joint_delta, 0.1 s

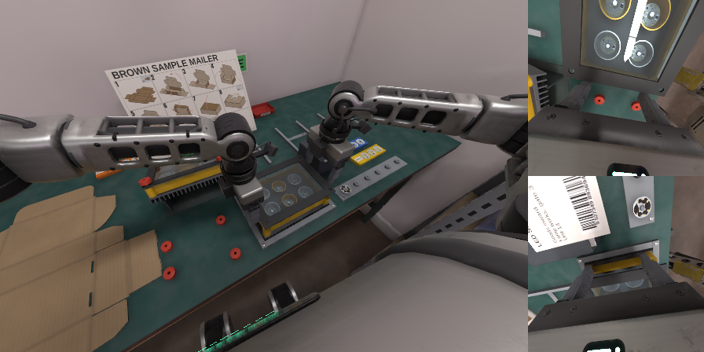R joints 66 73 -74 118 -99 85 -52, 368 -312 79, 0 3 -100, -99 -11 0, 84. L joints 88 2 -100 96 88 -79 11, 341 -77 77, -1 -2 -100, -99 -11 1, 83. Torso joints 354. Base. Head -23 50. Camera 111 -30 462, 59 -25 -77, -39 -92 0

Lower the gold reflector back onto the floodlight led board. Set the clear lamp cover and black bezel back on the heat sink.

R496495499498506491505499 L497499501502491512508499 B500500500
